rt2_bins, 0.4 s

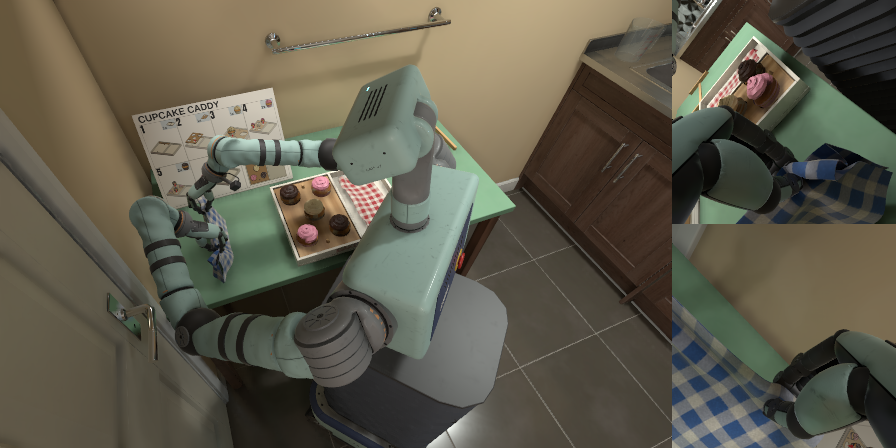R 617 -20 909, 1 1 -100, 67 74 1, 0, tips 13 37 103, 18 47 105, 4 49 105. L 502 78 911, 0 -1 -100, 66 75 -1, 0, tips 13 -39 102, 18 -50 106, 4 -46 104. Base. Camera -17 429 1717, 27 -56 -78, -89 -45 2

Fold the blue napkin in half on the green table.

0 110 107 125 126 129 128 255 128 128 128 128 128 128 128 128 128 111 109 124 128 128 128 255 128 128 128 128 127 128 128 128 128 128 128 128
